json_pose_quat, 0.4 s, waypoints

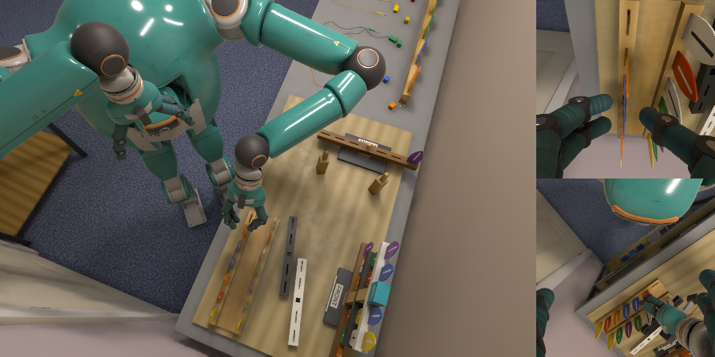R 263 -16 380, 0 0 -100, -19 98 0, 126, tips 0 -75 146, 12 74 147, -12 74 147. L 435 83 131, 33 -29 -90, 68 74 1, 24, tips 0 21 146, 12 -20 147, -12 -20 147. Base. Camera 664 57 985, -34 15 -93, 41 91 -1
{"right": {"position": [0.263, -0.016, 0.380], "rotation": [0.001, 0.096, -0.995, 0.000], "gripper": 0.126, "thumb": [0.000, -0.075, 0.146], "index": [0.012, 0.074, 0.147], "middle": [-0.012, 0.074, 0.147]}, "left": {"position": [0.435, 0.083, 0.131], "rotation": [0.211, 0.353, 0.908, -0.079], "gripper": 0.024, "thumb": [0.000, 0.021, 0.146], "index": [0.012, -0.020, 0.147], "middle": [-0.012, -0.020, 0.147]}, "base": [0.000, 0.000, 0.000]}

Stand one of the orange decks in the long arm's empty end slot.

{"right": {"position": [0.264, -0.016, 0.381], "rotation": [-0.004, 0.093, -0.996, -0.004]}, "left": {"position": [0.434, 0.083, 0.089], "rotation": [0.211, 0.350, 0.909, -0.079], "gripper": 0.007, "thumb": [0.000, 0.013, 0.146], "index": [0.012, -0.010, 0.147], "middle": [-0.012, -0.012, 0.147]}}
